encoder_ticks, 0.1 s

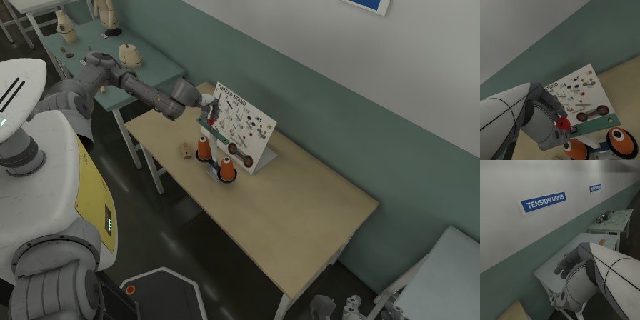R joints -3 80 18 134 56 -62 106, 564 -426 638, 51 57 -65, 74 -67 0, 36, tips 14 24 134, 26 77 136, 7 77 135, -11 43 71. L joints 15 76 -37 133 28 -87 96, 510 426 359, 0 0 -100, -79 -61 0, 21, tips 15 -29 134, 26 -65 136, 7 -67 135, -11 -46 60. Torso joints 925. Base. Camera 307 -472 1192, 22 60 -77, 94 -35 0
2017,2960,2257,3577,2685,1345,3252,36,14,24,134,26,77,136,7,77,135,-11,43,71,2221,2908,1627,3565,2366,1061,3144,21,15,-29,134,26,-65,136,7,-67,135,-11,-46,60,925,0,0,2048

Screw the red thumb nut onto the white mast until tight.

2017,2960,2257,3577,2685,1345,3252,36,14,24,134,26,77,136,7,76,135,-11,43,71,2223,2904,1625,3562,2364,1060,3143,6,17,-46,129,24,-55,132,6,-60,132,-11,-46,60,925,0,0,2048
